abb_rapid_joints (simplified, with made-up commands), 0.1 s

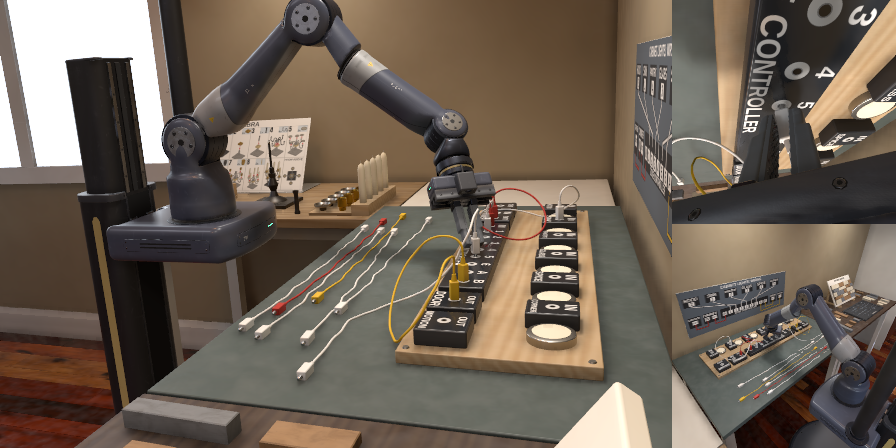R joints -2 58 70 -48 46 96, 662 -96 890, 28 -52 -81, 88 47 0, 12. Torso joints 525. Base. Camera 815 -1194 1187, -34 91 -22, 94 33 -7
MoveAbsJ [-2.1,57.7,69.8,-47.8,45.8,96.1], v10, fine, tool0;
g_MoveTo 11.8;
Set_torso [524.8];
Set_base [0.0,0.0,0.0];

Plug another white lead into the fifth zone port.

MoveAbsJ [-2.0,58.5,69.8,-47.7,45.0,96.4], v50, fine, tool0;
g_MoveTo 0.0;
Set_base [0.1,0.0,0.0];
